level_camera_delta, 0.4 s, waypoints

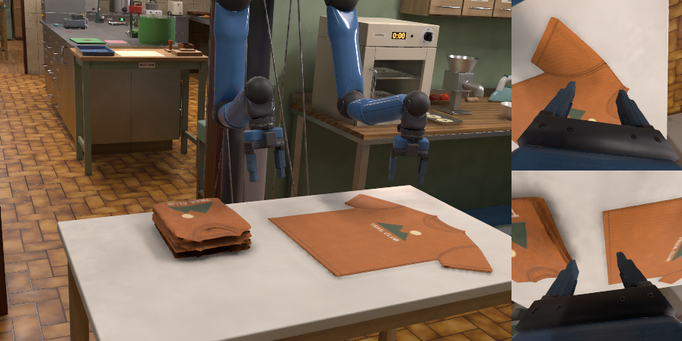R 61 495 1522, 16 96 -22, 89 -4 45, 71. L 479 538 1705, 0 100 0, 100 0 -9, 75. Base. Camera 642, 2 30 95, 100 -6 0

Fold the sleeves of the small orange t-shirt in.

R515521502497461515496 L510508499500528500496
